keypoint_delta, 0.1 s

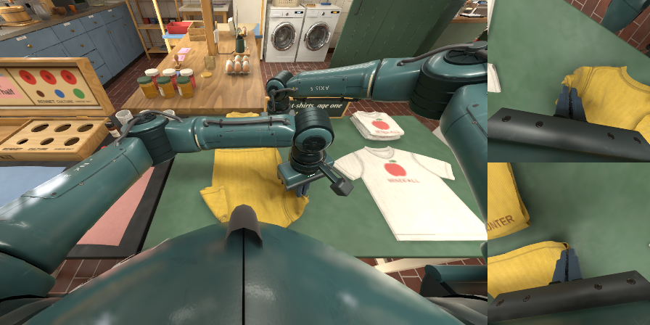R 117 407 434, 10 100 1, 100 -10 -1, 2. L 151 383 221, 17 99 0, -93 16 -32, 4. Base. Head 0 50. Camera 464, 0 77 64, 100 0 0

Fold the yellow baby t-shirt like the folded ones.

R485498499508500502517496502 L481488502507500500500500493 B500500500
